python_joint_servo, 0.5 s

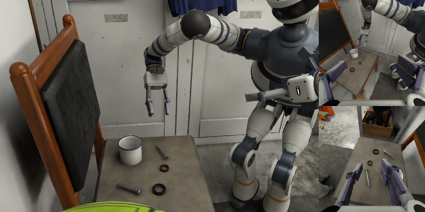R joints 150 -3 -60 122 98 -99 11, 411 -321 666, 50 55 -67, 79 -61 10, 49. L joints 129 41 106 84 146 80 -63, 441 48 872, -30 -82 -48, -94 35 -2, 120. Torso joints 241. Camera 1087 231 1187, -67 -55 -50, -63 78 0
right.servo_j([2.611, -0.044, -1.043, 2.123, 1.715, -1.722, 0.196])
right.gripper.move(0.049)
left.servo_j([2.259, 0.718, 1.846, 1.458, 2.555, 1.402, -1.098])
left.gripper.move(0.120)
torso.move(0.241)

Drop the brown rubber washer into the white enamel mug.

right.servo_j([2.535, -0.206, -0.680, 2.199, 2.183, -1.501, 0.267])
left.servo_j([2.252, 0.719, 1.845, 1.460, 2.554, 1.399, -1.102])
torso.move(0.244)
